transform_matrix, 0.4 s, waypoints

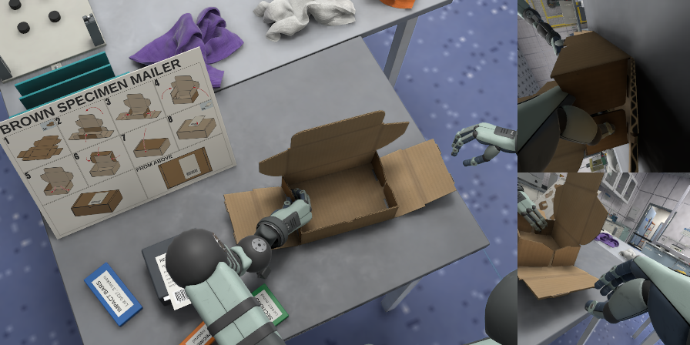R 508 -271 76, -2 55 -84, 79 52 32, 19, tips 13 23 104, 17 55 105, 3 55 105, -10 56 103. L 526 97 27, 75 -12 -65, 3 99 -14, 0, tips 8 -34 103, 19 -44 105, 3 -44 104, -10 -43 102. Base. Camera 78 274 1287, 39 -9 -92, -27 -96 -2
right matrix: -0.611 0.792 -0.018 0.508 0.657 0.519 0.547 -0.271 0.442 0.322 -0.837 0.076; gripper: 0.019; thumb: 0.013 0.023 0.104; index: 0.017 0.055 0.105; middle: 0.003 0.055 0.105; ring: -0.010 0.056 0.103
left matrix: -0.662 0.035 0.749 0.526 -0.085 0.989 -0.121 0.097 -0.745 -0.144 -0.652 0.027; gripper: 0.000; thumb: 0.008 -0.034 0.103; index: 0.019 -0.044 0.105; middle: 0.003 -0.044 0.104; ring: -0.010 -0.043 0.102
base: 0.000 0.000 0.000

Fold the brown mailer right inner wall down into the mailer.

right matrix: -0.285 0.958 -0.012 0.497 0.754 0.232 0.615 -0.253 0.592 0.167 -0.789 0.039; index: 0.017 0.054 0.105
left matrix: -0.650 0.047 0.759 0.525 -0.073 0.990 -0.124 0.096 -0.757 -0.136 -0.639 0.020; thumb: 0.014 -0.063 0.088; index: 0.016 -0.027 0.097; middle: 0.004 -0.034 0.099; ring: -0.009 -0.036 0.097
